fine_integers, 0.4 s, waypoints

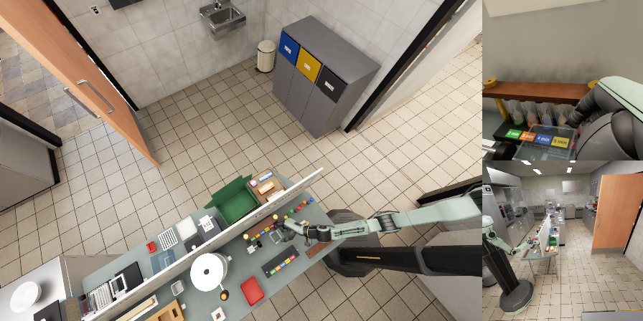R 19 717 92, -36 59 -72, 85 52 0, 34, tips 19 19 148, 20 91 150, 8 52 89, -13 49 80. Base. Camera -69 895 1353, 42 3 -91, -1 -100 -4
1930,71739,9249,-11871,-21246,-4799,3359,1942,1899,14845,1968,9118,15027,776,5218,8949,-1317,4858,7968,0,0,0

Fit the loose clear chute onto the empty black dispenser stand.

1927,71756,9614,-11870,-21245,-4799,1640,2142,4199,14458,2280,6850,14583,780,5148,8251,-1317,4863,7413,3,0,-3
